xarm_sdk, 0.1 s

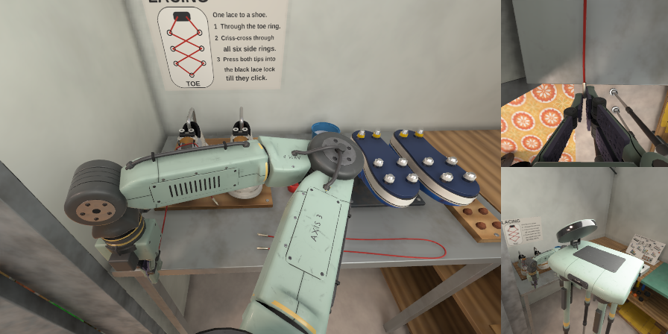R 500 114 40, 1 0 -100, -25 -97 0, 4. Base. Head -17 41. Camera 236 -25 516, 72 -22 -66, -29 -96 0
arm.set_servo_cartesian([499.6, 114.4, 40.4, -179.8, -0.4, -14.6])
arm.set_gripper_position(31)
base.move(0.0, 0.0, 0.0)
head.move(-17.1, 41.3)

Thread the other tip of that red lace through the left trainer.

arm.set_servo_cartesian([527.5, 106.6, 29.4, -179.8, 0.1, -11.6])
arm.set_gripper_position(0)
base.move(-0.1, 0.0, 0.0)
